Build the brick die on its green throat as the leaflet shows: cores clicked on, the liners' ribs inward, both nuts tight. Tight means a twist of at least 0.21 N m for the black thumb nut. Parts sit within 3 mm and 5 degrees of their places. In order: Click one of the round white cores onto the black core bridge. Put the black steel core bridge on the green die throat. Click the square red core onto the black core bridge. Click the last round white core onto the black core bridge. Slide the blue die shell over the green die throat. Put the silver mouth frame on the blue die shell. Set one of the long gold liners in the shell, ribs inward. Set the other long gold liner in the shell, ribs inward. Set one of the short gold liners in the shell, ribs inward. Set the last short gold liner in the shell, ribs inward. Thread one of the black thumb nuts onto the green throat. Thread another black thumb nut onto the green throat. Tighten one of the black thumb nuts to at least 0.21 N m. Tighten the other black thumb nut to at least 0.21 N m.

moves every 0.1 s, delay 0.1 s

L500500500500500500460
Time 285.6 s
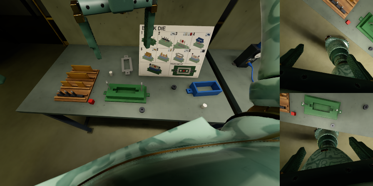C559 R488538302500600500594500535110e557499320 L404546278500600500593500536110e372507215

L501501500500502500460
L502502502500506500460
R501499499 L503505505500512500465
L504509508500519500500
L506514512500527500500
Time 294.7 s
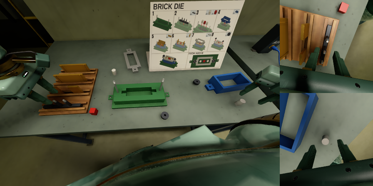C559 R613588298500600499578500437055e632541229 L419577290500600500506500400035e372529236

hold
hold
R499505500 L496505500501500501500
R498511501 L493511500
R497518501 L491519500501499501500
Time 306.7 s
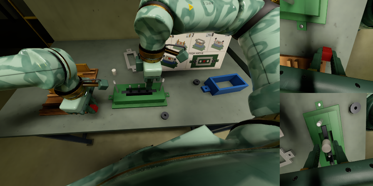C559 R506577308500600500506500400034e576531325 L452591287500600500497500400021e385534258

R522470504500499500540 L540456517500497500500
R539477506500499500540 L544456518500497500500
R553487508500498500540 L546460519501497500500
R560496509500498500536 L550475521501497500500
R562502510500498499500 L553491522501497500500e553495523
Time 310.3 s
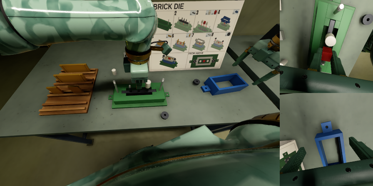C558 R619583328500600500519500402110e635541258 L497580308500600501507501400022e430520282

L499499500
L499494500
L500490500
L500491499
hold
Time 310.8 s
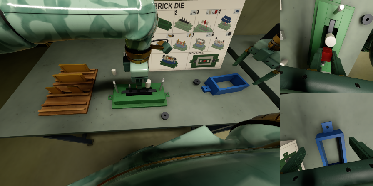C559 R619583328500600500519500402110e635541258 L497578307499600500507500400021e430519281

hold
hold
L500500500
L500502500
L500504499
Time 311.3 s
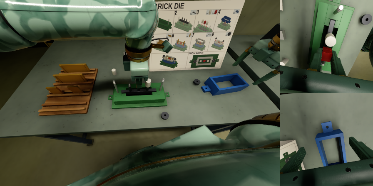C559 R619583328500600500519500402110e635541258 L497578307499600500507501400021e430519281

L500504499
hold
L500499499500500499512
L500498499
L499497500
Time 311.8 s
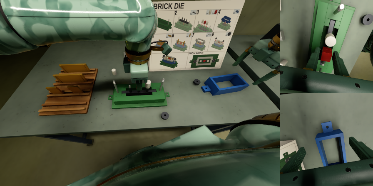C559 R619583328500600500519500402110e635541258 L497579307500600501507501400034e430520282

L499492500
L499486501
L495479505
L489476511500500501521
L481486521
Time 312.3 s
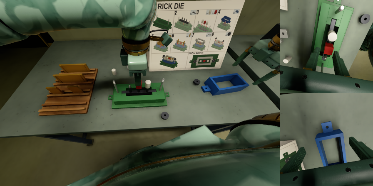C559 R619583328500600500519500402110e635541258 L495572309500600501507501400033e429516281

L474500530500500500500
L467515537
L464524540
L464528541
L465528540
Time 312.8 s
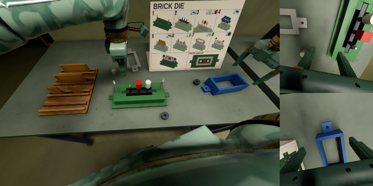C559 R619583328500600500519500402110e635541258 L479577327500600500507500400054e424522281

L468526536501500500500
L473524530
L482517521501500500500
L490510512
L496504505
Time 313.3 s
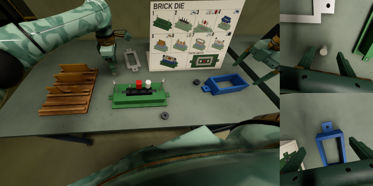C559 R619583328500600500519500402110e635541258 L464589343500600499507499400054e425535283

L499501501
L500500500
hold
hold
R495501498 L498503499
R488502495 L496508499
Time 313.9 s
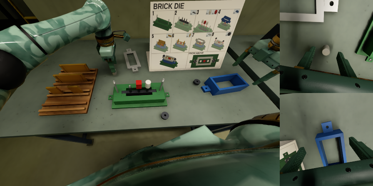C559 R619583328500600500519500402110e635541258 L463590344500600500507500400054e425536283

R477504492501500501500 L495515499
R470507489 L495519499
R472511489500501501500e500508499 L497517499
R478515492 L499511500
R488521496 L501505500
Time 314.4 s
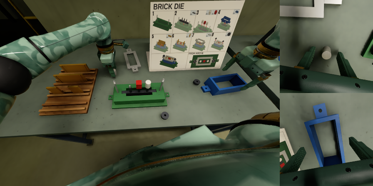C559 R606588323500600501518501402110e635544257 L461599344500600500507500400054e423541283

R496525498 L501502499500500500460
R499521499 L500500499500500500460
R500514499 L500500500501500500460
R500507499 L500500500501500500479
R500502500500500500460 L500500499500500500500
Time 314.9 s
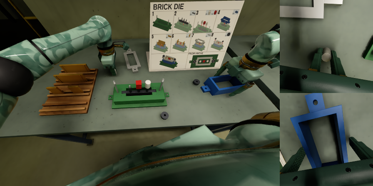C559 R604599323499600500518500402110e635546256 L461601344500600500507500400021e423542283

R500500500500500500460
R500500499500500500460
R500500499501500500490
R500500499501500500490
R500500499500500500490
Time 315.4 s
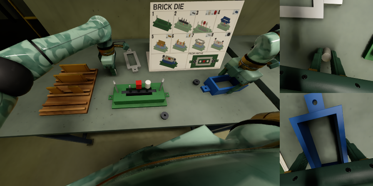C559 R604599323499600501518501402080e635546256 L461601344500600500507500400021e423542282

L499500500
hold
hold
R500500500
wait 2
R499494500e500503500 L500494499
R497486499 L501487498
R487474498 L506479491
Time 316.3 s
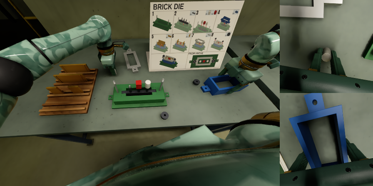C559 R604599322499600500518500402080e635546256 L461600344500600500507500400021e423541282

R474465496501502500500 L512473481
R460464495500503500500 L519471470
R449467493500503500500e496493533 L525471462499500500500
R444469492500503500500e492492540 L527470458
R443470492500503500500 L527469457
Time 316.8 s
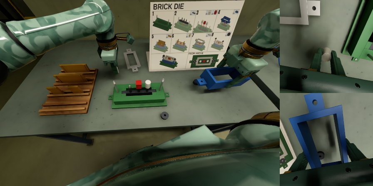C559 R587583320500600500514500401080e634543265 L470586332500600501507501400021e419531281

R443470492500503500500 L527470458
R444470492500503501500 L526474460
R449474493500503501500 L523484465
R457478494 L519494471
R469483496500501501500 L512503482
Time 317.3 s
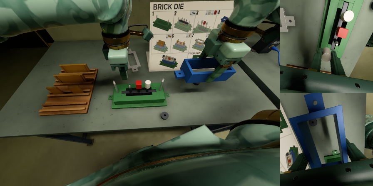C559 R557568316500600500508500400080e623532291 L484572311500600501507501400021e420518278

R481489497500501501500 L505507492
R491494498 L502506497
hold
hold
L500499499
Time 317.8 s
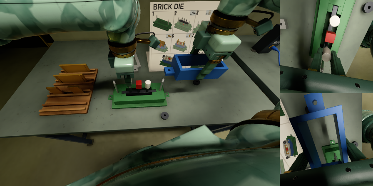C559 R548564314499600500506500400080e617528299 L487574307500600500507500400021e421518279

L500500499
L500504499
L500507499500500501500
L500508499
L500507499
L500506499
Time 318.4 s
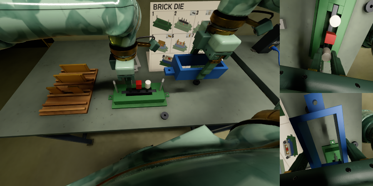C559 R548564314499600500506500400080e617528299 L487577307499600500507500400021e421519279

L500506499
L500507499
L500508500
L500508500
L500510499
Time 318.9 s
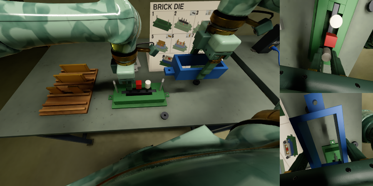C559 R548564314499600500506500400080e617528299 L487580307499600500507500400021e421521280

L500511499
L500509499
L500503499
L500498499
L500493499
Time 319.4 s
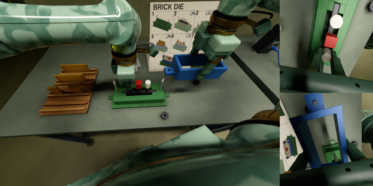C559 R548564314499600500506500400080e617528299 L488581307499600501507501400021e421522280

L500489499
L500491499
hold
hold
L500499499
L500501499
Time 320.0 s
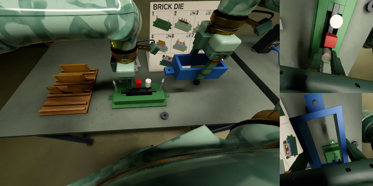C559 R548564314499600500506500400080e617528299 L488579307499600500507500400021e421520280

L499503499
R499498499 L499503499
L499501499
L499499499500500500513
hold
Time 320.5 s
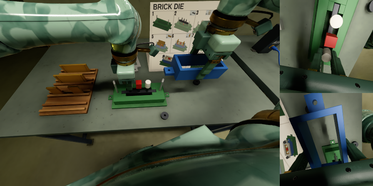C559 R548564314499600500506500400080e617528299 L488581307499600500507500400021e421521280

L500497499
L500491499
R499498499 L498484499500500500496
R494497498 L491475500
R485496497e489492510 L481471500
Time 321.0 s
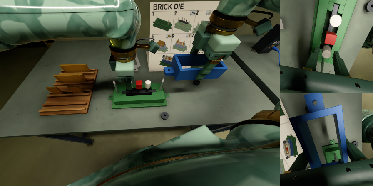C559 R548564314499600500506500400080e617528299 L487577307499600500507500400033e421519279

R471495496e479488521 L465477501
R458494494e465487531 L451486502
R447495493e452486536 L441495503
R440495492500500500500e443487536 L437500503
R438494491e437489532 L440501502500500500500
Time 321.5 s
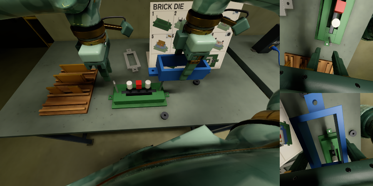C559 R530562312500600500506500400080e601522312 L466567308500600500507501400030e405514270

R440495490e438489524 L448501502500500500500
R448500492e447496517 L463502501
R458505494e458500511 L478501501
R474508496 L490500500
R489509497
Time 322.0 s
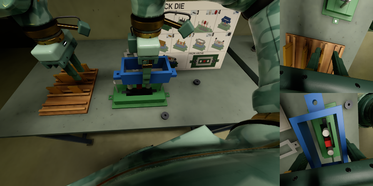C559 R500563307500600500506500400080e570518324 L442567308500600500507500400030e390519260

R497505498
R500500499 L501500500500500500500
hold
L500499499
hold
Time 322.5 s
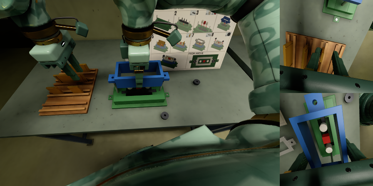C559 R497566307500600500506500400080e567520325 L441568309500600500507500400030e389519259

hold
L501499499
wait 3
R500500499
R499503499
R499504499
R500503499
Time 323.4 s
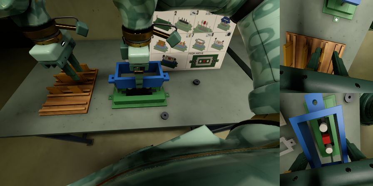C559 R497567307500600500506500400080e567520325 L441567309500600500507500400030e389519259

R500503499
R501505499
R500506499
R500505499
R501502500
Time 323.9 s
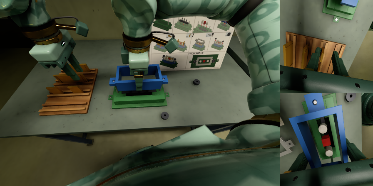C559 R497571307500600500506500400080e567523326 L441568309500600500507500400030e389519259

R502499501
R500499499
R499499497
R500499497
R501499498
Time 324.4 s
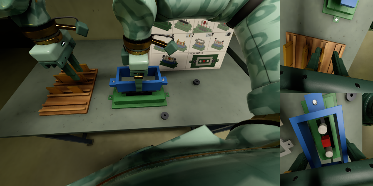C559 R497572307499600500506500400080e567523326 L441568309500600500507500400030e389519259

R501499500
R500500500
hold
hold
hold
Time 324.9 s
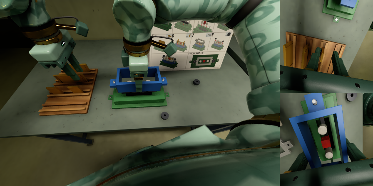C559 R497573307500600500506500400080e567524326 L441567309500600500507500400030e389519259

R500504499
R500510499
R500517500
R500521500
R500521499
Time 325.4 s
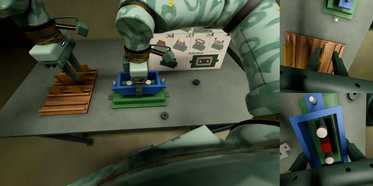C559 R497580307500600500506500400080e567527327 L441567309500600500507500400030e389519259

R500518499501500499500
R500512499
R500507499
R500502499
R500500499
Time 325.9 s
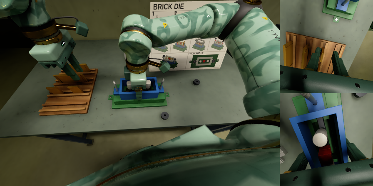C559 R497588307500600501506500400080e566532327 L441567309500600500507500400030e389519259

hold
hold
R500501499501500500520
R500499500
R500494500
R500486500
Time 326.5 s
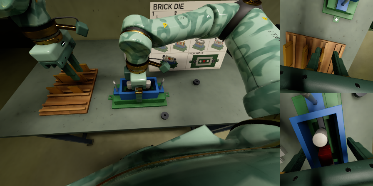C559 R497587307501600501506501400100e566532327 L441568309500600500507500400030e389519260

R500474503500502500500
R499464508500505500510
R497464518500511500500
R495470529500518500500
R493482542500526500500
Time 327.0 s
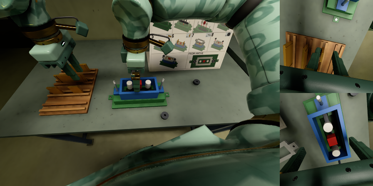C559 R496572313500600500494500400110e567524326 L441567309500600500507500400030e389519260

R491495551500531500500
R490509554501533500500
R491519555501534500500
R491523556501534500500
R491524555502533500500
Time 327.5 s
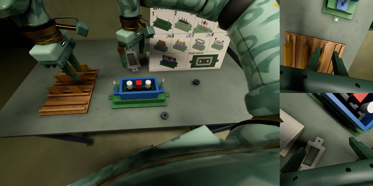C559 R490574341500600499438499421110e562524327 L441567309500600500507500400030e389519260

R491522552502532500500
R492520548501530500500
R493516540501525500500
R495513532502519500500
R497509521502513500500
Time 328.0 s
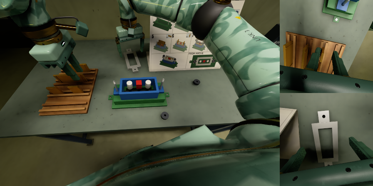C559 R486584367500600499406500465110e548532327 L441567309500600500507500400030e389519259

R498506512502508500500
R499502506
hold
R500500500500500500500
hold
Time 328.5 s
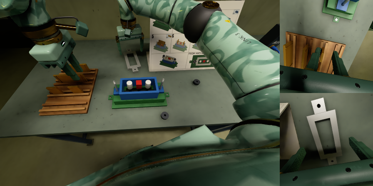C559 R485586372500600500403500474110e542534327 L441567309500600500507500400030e389519259

hold
R500506499
R500513499
R499523500
R499529500
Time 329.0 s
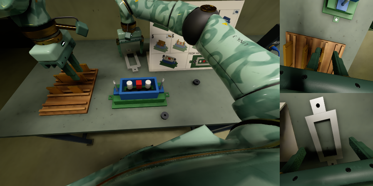C559 R485591372500600500403500474110e542535327 L441567309500600500507500400030e389519260

R499526500
R500517499
R500508499
R500502499501501500460
R500500500501500500460
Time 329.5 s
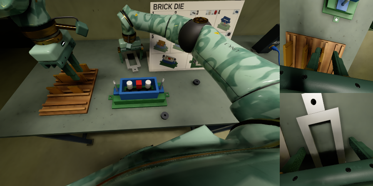C559 R484601372500600500403500475110e541542326 L441567309500600500507500400030e389519259

R500500500500500500460
R500500499500500500460
R500500499500500500490
R500500499500500500490
R500500499500500500490
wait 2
R500494499500499500500 L493500500500499500500
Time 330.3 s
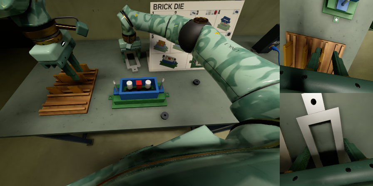C559 R484601372500600500403500475080e541542326 L441568309500600500507500400030e389519259

R501487496500498500500 L484501501500498500500
R501477488500492500500 L469502502500495500500
R503473477500484501500e522488503 L456503503500493500500
R505471465500475501500e529488503 L445504505500492500500
R509473457500467500500 L438504507500491500500
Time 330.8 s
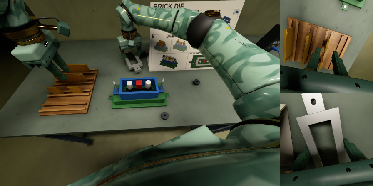C559 R485593365500600501409500458080e547538327 L425569310500600500516500401030e384522254

R517471453499459500500 L435504507501490501500
R526469453498454499500 L436504506501490501500
R537468461499452500500 L444505505500491501500
R544469471499452500500 L454508505500493501500
R547472482499457500500 L471509503501495501500
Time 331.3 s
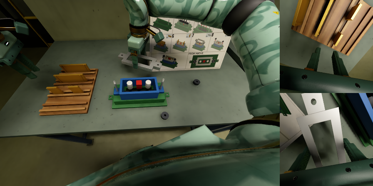C559 R500579343499600501472501404080e568528327 L392572313501600499533499405030e376527244

R545475491499463499500 L485508501
R539479496500471499500 L494505500
R531483498500478500500
R521488499500485500500
R513491499500491500500
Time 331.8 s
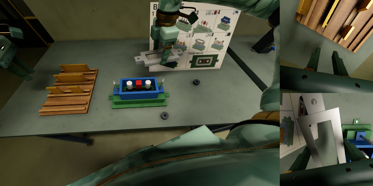C559 R520569339499600500530500405080e589521319 L386576314500600500535500406030e375530243

hold
hold
R500496500500500500500
hold
L500499499
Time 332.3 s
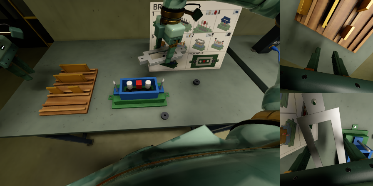C559 R522568339500600500535500406080e592520317 L386576314500600500535500406030e375530243

B500500499
B498499490
B495498474
B492497458
R503497498 B489496446
B487496439
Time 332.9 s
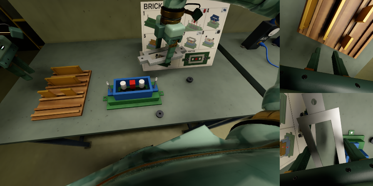C559 R522568339500600500535500406080e592520317 L386576314500600500535500406030e375530243

B487496439
B489496445
B491497456
B494498472
hold
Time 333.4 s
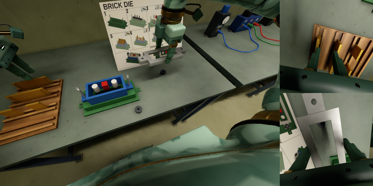C559 R522568339499600500535500406080e592520317 L386575314500600500535500406030e375530243

hold
hold
hold
hold
hold
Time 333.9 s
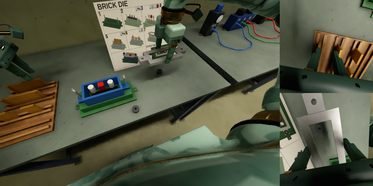C559 R522568339500600500535500406080e592520317 L386576314500600500535500406030e375530243

hold
L493496499
L484494500
L472496501
L465500502500499500500
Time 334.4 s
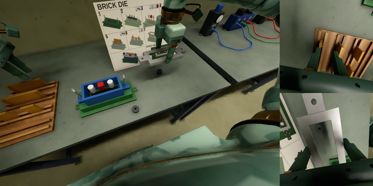C559 R522568339500600500535500406080e592520317 L382574314500600500535500406030e375530243

L472506501
L485510500
L494506500
hold
hold
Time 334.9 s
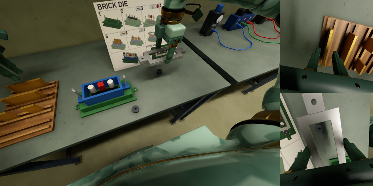C559 R522568339500600500535500406080e592520317 L370577315500600500536500407030e375532244

hold
hold
L499504497
L497508496
L494515494
L493519494
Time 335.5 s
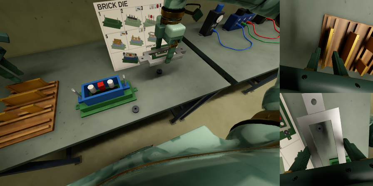C559 R522568339500600500535500406080e592520317 L369580314500600500536500407030e375533243

L495517495
L498511497
hold
L500500499500500500470
L500500499
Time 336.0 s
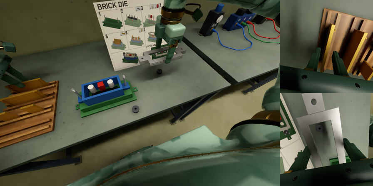C559 R522568339500600500535500406080e592520317 L368587313500600500536500407030e374537241

L501501499
hold
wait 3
L501495499
L502487499
L508475499
